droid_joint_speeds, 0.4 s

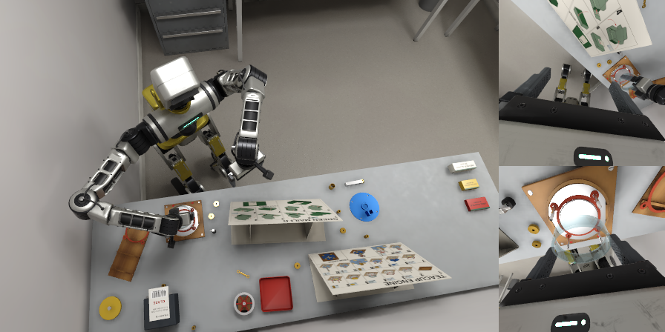R joints 119 61 -123 109 120 -86 70, 354 -262 107, -30 17 -94, -50 -86 0, 99. L joints 142 1 -123 57 -32 99 -135, 450 18 363, 0 0 -100, 0 -100 0, 110. Torso joints 349. Base. Camera 717 -204 1329, -27 24 -93, 63 78 2

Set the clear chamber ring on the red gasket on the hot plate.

[-0.05, 0.00, -0.02, -0.01, -0.03, 0.05, -0.02, 0.16, 0.00, 0.00, 0.00, 0.00, 0.00, 0.00, 0.00, 0.00, 0.001, 0.000, 0.000, 0.000]
